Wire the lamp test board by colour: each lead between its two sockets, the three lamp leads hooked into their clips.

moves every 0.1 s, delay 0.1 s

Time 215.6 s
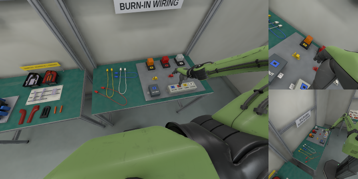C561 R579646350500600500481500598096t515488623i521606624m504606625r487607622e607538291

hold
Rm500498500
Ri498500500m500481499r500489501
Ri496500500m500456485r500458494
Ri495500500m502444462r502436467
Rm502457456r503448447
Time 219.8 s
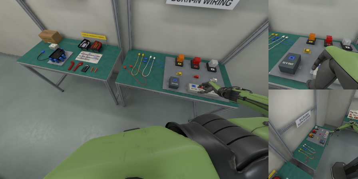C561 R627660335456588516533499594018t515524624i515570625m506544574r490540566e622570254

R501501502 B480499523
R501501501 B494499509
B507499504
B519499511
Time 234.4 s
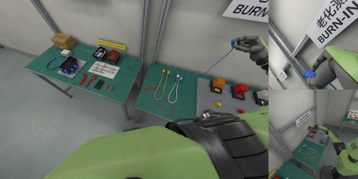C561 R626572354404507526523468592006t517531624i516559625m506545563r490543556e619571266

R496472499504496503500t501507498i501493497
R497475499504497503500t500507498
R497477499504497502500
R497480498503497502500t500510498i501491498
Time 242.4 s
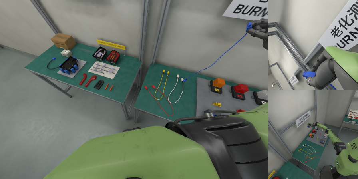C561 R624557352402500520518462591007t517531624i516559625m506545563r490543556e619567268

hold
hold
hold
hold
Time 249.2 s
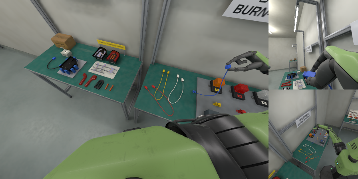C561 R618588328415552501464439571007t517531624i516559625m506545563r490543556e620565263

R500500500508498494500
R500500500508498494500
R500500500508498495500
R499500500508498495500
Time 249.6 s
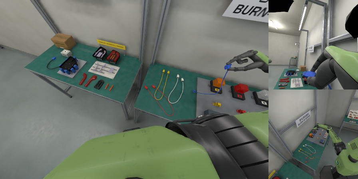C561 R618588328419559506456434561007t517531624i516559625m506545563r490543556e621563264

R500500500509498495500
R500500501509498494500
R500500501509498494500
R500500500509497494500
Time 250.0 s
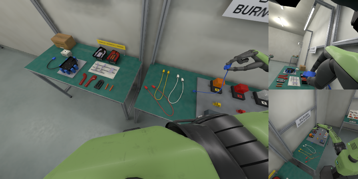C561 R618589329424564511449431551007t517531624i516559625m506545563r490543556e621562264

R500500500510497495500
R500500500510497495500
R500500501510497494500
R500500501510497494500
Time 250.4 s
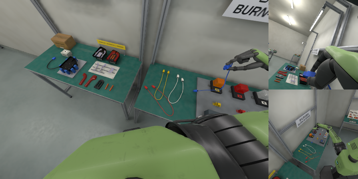C561 R619589329429568518442429539007t517531624i516559625m506545563r490543556e621561264

R500500501511497494500
R500500500511497495500
R500500500511497495500
R500500501511497494500
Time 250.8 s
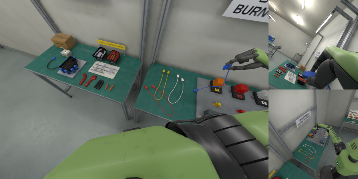C561 R619589330433570525435428525007t517531624i516559625m506545563r490543556e621560264

R500500501512497494500
R500500500512496494500
R500501500512496495500
R500500500513496495500
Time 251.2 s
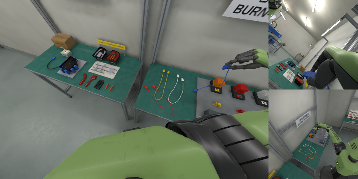C561 R619589330437570534428431510007t517531624i516559625m506545563r490543556e621558265

R500501501513496495500
R501500501513496494500
R500500501513496495500
R500500500508497497500
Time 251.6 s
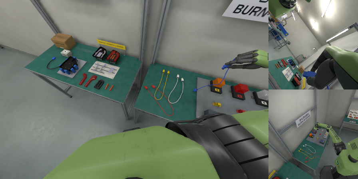C561 R620589331440567544423436493007t517531624i516559625m506545563r490543556e621558265

R500500500503499499500
hold
hold
R499500500506498498500
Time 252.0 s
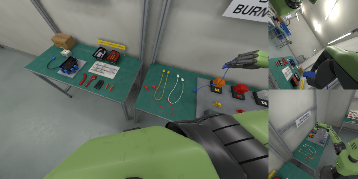C561 R620590331441567545423437491007t517531624i516559625m506545563r490543556e621558265

R499500499511496496500
R499499497514494496500
R500499496515494496500
R499499497515494496500
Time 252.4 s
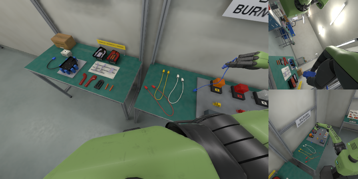C561 R620589331440561552421444474007t517531624i516559625m506545563r490543556e621557265

R499500498515494496500
R499501500516495495500
R499502500517495495500
R499502501517496495500
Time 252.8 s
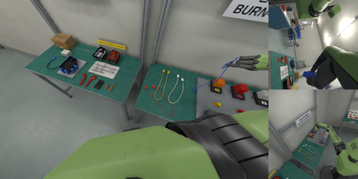C561 R619589331440552561420458457007t517531624i516559625m506545563r490543556e621557265

R500503501517496495500
R500503502517496495500
R501504501518497495500
R503504501518497495500
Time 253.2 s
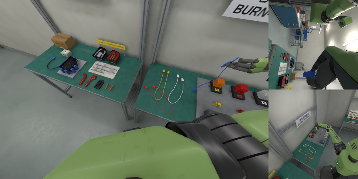C561 R619590331439542568421473446007t517531624i516559625m506545563r490543556e621557265

R504506500518498494500
R506506499518498494500
R507508498519499494500
R510509496519499493500
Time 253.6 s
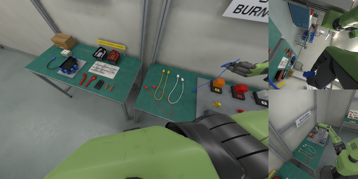C561 R622592331440526576421497438007t517531624i516559625m506545563r490543556e621559264

R511510495518500493500
R514510493518501493500
R515512492518502493500
R518513489518503492500
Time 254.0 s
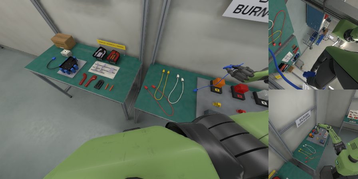C561 R627596329443511581421521442007t517531624i516559625m506545563r490543556e621561263

R519514487517504491500
R519513486517504491500
R519512486517505491500
R520513485516506491500t499508498i501492497
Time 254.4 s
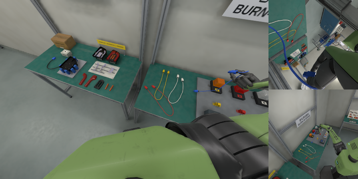C561 R635600324447499585422541452007t517531624i516559625m506545563r490543556e621565261

R519513485515506492500
R512509490509504494500
R505503497504502498500
R500500501
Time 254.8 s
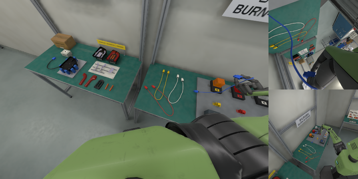C561 R641604320452489587424555465006t516531624i516559625m506545563r490543556e621570257

hold
hold
hold
R501511493497502502500
R502523487493505504500
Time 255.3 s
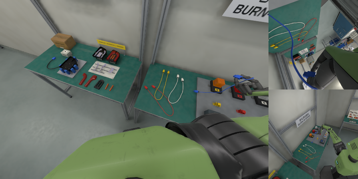C561 R641605320452489587424555466006t516531624i516559625m506545563r490543556e621571257

R503535479490508507500
R503539475488510508500
R504541472487511509500
R504538472486511509500i502491498
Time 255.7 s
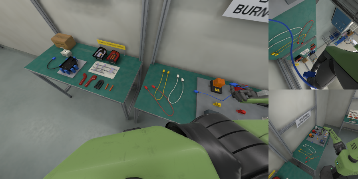C561 R643619311464497593415542468006t516531624i516559625m506545563r490543556e620578250

R504535472486511508500t500510497i502489497
R505532473486511508500t500509498i501491497
R505529473486511508500i501491497
R506527473486512508500t500508498i501492497
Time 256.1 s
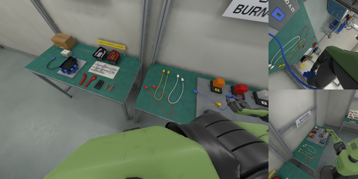C561 R646634300479513597406526476006t516531624i516559625m506545563r490543556e618585244

R507525473486512508500
R506523475487511507500
R504514484492507504500i501492498
R502506494497503501500
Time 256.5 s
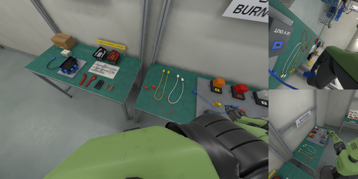C561 R649645289492529595401512488007t516531624i516559625m506545563r490543556e616589240

hold
hold
hold
hold
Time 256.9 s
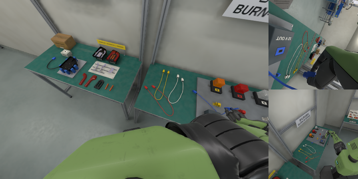C561 R649645289493530595401512489007t516531624i516559625m506545563r490543556e616589239

B500500502
B500500514
B500500531
R499499502 B500500544
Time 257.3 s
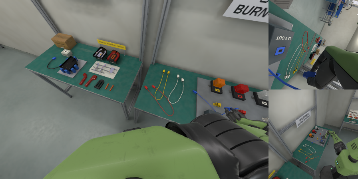C561 R649645289493530595401512489007t516531624i516559625m506545563r490543556e616589242

R498499503 B500500542
B500500527
R500500499
R501500496
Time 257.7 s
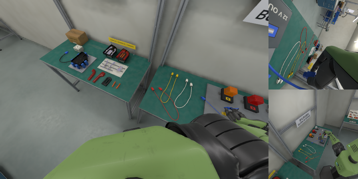C561 R649645289493530595401512489007t516531624i516559626m506545563r490543556e617588239

hold
hold
hold
hold
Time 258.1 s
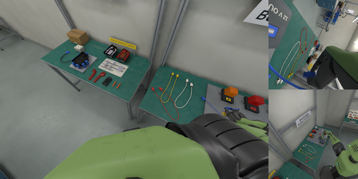C561 R649645289493530595401512489007t516531624i516559626m506545563r490543556e616589239

R500497500
R500490499e500491500
R500481500e500482500
R498475500e500476500
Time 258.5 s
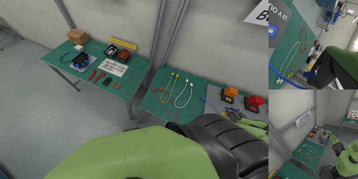C561 R649645289493530595401512489007t516531624i516559626m506545563r490543556e616587240

R498473500e500475501
R499473500e500476501
R499477500e500477500
R499485500e500482499
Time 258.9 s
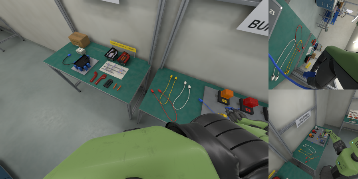C561 R649644289492530595401512489007t516531624i516559626m506545563r490543556e616587240

hold
hold
hold
hold
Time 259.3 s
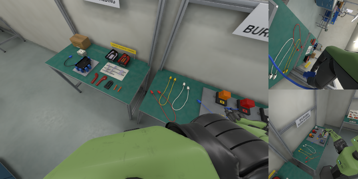C561 R649645289493530595401512489007t516531624i516559626m506545563r490543556e616589239

hold
hold
R500501498499501500500
R502507491495504503500
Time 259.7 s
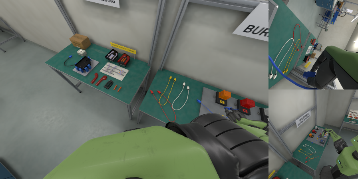C561 R649645289493530595401512489007t516531624i516559626m506545563r490543556e616589239

R504515483491508506500
R504519478488511507500
R504520477488511507500
R503519478488511507500t499509498i501491497
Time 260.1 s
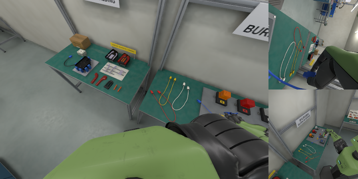C561 R651653281502544590400502501007t516531624i516559626m506545563r490543556e615591236

R503520478488512507500t499508498
R503521479488512507500
R502522479488512506500
R500526483488512505500
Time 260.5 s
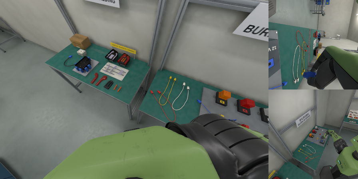C561 R653662272512559580402494518006t514531624i516559625m506545563r490543556e613594232

R498530487490513504500
R498530494492512502500
R498526498495509500500t501508498i501492498
R499516500497505499500t502509498i502491497
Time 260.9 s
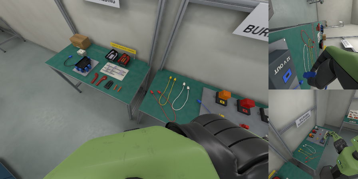C561 R653674268521568570406494535006t514531624i516559625m506545563r490543556e611596228

Rt501508498i501492497
Rt501508498
hold
Ri501492498
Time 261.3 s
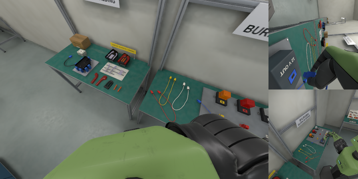C561 R652676268523569569407495536006t515531624i516559625m506545563r490543556e611597228

hold
R502502499501502500500
R506506497501508500500
R506511496501510500500
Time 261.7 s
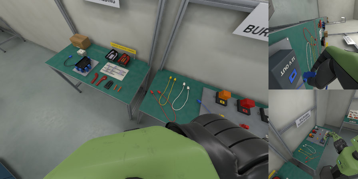C561 R654677267526568569409494540007t515531624i516559626m506545563r490543556e610599228

R501516497500508499500
R498514498499505498500
R498508499
hold
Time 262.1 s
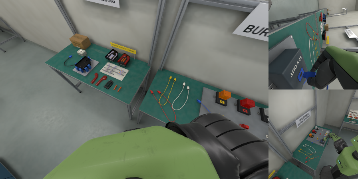C561 R654682266533568566412496548007t515531624i516559626m506545563r490543556e607602228

R500500500
hold
R500500500
R499502500
R498503499500501500500
R499504499
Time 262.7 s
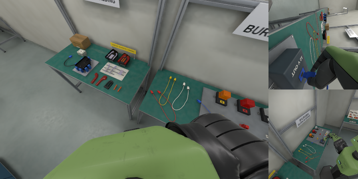C561 R654682266533568566412496548007t515531624i516559626m506545563r490543556e607603228

R499504500500501499500
R500503501
R500503500499501499500
Rt502508498
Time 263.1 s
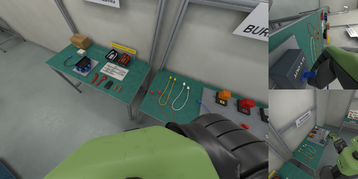C561 R654684266534568565413497549006t514531624i516559626m506545563r490543556e607603228

R500502499t503509498
Rt503511497i502489496
Rt503513496i502487495
Rt503514496i502486495
